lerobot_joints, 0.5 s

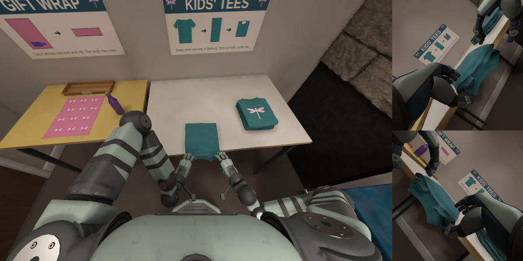R joints 32 52 64 125 -74 19 -154, 364 -117 30, 59 26 -77, 71 29 64, 54, tips 12 7 105, 18 73 105, 3 73 105, -11 73 102. L joints 87 -2 28 129 17 106 -17, 353 30 33, 51 -16 -85, -80 27 -53, 53, tips 13 -6 104, 18 -72 105, 3 -72 105, -11 -73 102. Torso joints 756. Base. Head 0 56. Camera 124 -1 677, 56 0 -83, 0 -100 0
{"right_j1.pos": 31.7, "right_j2.pos": 52.0, "right_j3.pos": 64.2, "right_j4.pos": 125.1, "right_j5.pos": -73.7, "right_j6.pos": 18.5, "right_j7.pos": -154.3, "right_grip.pos": 66, "right_thumb_x.pos": 12.2, "right_thumb_y.pos": 6.5, "right_thumb_z.pos": 104.7, "right_index_x.pos": 17.8, "right_index_y.pos": 72.7, "right_index_z.pos": 105.2, "right_middle_x.pos": 3.2, "right_middle_y.pos": 72.6, "right_middle_z.pos": 105.2, "right_ring_x.pos": -10.9, "right_ring_y.pos": 73.0, "right_ring_z.pos": 102.2, "left_j1.pos": 87.2, "left_j2.pos": -2.4, "left_j3.pos": 28.1, "left_j4.pos": 128.9, "left_j5.pos": 17.0, "left_j6.pos": 106.3, "left_j7.pos": -16.7, "left_grip.pos": 66, "left_thumb_x.pos": 12.6, "left_thumb_y.pos": -6.4, "left_thumb_z.pos": 104.4, "left_index_x.pos": 17.7, "left_index_y.pos": -72.1, "left_index_z.pos": 105.2, "left_middle_x.pos": 3.2, "left_middle_y.pos": -72.3, "left_middle_z.pos": 105.2, "left_ring_x.pos": -10.9, "left_ring_y.pos": -72.9, "left_ring_z.pos": 102.2, "t1.pos": 755.5, "forward.pos": 0.0, "left.pos": 0.0, "turn_left.pos": 0.0, "pan.pos": 0.0, "tilt.pos": 56.1}

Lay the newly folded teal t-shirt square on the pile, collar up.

{"right_j1.pos": 30.0, "right_j2.pos": 51.7, "right_j3.pos": 65.2, "right_j4.pos": 120.2, "right_j5.pos": -73.9, "right_j6.pos": 12.1, "right_j7.pos": -151.0, "right_grip.pos": 82, "right_thumb_x.pos": 12.2, "right_thumb_y.pos": 0.1, "right_thumb_z.pos": 104.7, "right_index_x.pos": 17.9, "right_index_y.pos": 78.8, "right_index_z.pos": 105.3, "right_middle_x.pos": 3.2, "right_middle_y.pos": 78.7, "right_middle_z.pos": 105.2, "right_ring_x.pos": -10.9, "right_ring_y.pos": 79.1, "right_ring_z.pos": 102.3, "left_j1.pos": 88.6, "left_j2.pos": -6.4, "left_j3.pos": 22.9, "left_j4.pos": 126.8, "left_j5.pos": 19.0, "left_j6.pos": 106.2, "left_j7.pos": -8.6, "left_grip.pos": 81, "left_thumb_x.pos": 12.6, "left_thumb_y.pos": -0.2, "left_thumb_z.pos": 104.4, "left_index_x.pos": 17.8, "left_index_y.pos": -78.0, "left_index_z.pos": 105.2, "left_middle_x.pos": 3.1, "left_middle_y.pos": -78.3, "left_middle_z.pos": 105.3, "left_ring_x.pos": -10.9, "left_ring_y.pos": -77.9, "left_ring_z.pos": 102.2, "t1.pos": 754.9, "forward.pos": 0.1, "left.pos": 0.0, "turn_left.pos": 0.0, "pan.pos": 0.0, "tilt.pos": 56.1}
